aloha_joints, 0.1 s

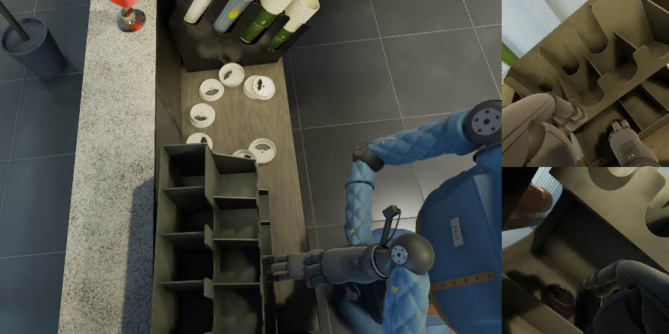R joints 45 14 -71 103 -10 -87 74, 524 -12 103, 35 -1 -94, 94 -5 35, 96, tips 17 -13 122, 29 106 124, 6 107 124, -18 107 121. L joints 91 13 -67 115 58 -115 87, 432 3 349, 0 0 -100, -100 0 0, 96, tips 17 13 122, 29 -106 123, 6 -107 125, -18 -107 121. Torso joints 439. Camera 562 108 1230, 4 -38 -93, -99 8 -7
[1.582, 0.224, -1.173, 2.006, 1.009, -1.998, 1.521, 1.00, 0.017, 0.013, 0.122, 0.029, -0.106, 0.123, 0.006, -0.107, 0.125, -0.018, -0.107, 0.121, 0.793, 0.247, -1.233, 1.798, -0.175, -1.517, 1.285, 1.00, 0.017, -0.013, 0.122, 0.029, 0.106, 0.124, 0.006, 0.107, 0.124, -0.018, 0.107, 0.121, 0.439]

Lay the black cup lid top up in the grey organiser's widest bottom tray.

[1.582, 0.224, -1.174, 2.005, 1.008, -1.998, 1.520, 1.00, 0.017, 0.013, 0.122, 0.029, -0.106, 0.123, 0.006, -0.107, 0.125, -0.018, -0.107, 0.121, 0.776, 0.254, -1.229, 1.840, -0.164, -1.554, 1.274, 1.00, 0.017, -0.014, 0.121, 0.030, 0.106, 0.124, 0.006, 0.107, 0.124, -0.018, 0.107, 0.121, 0.439]
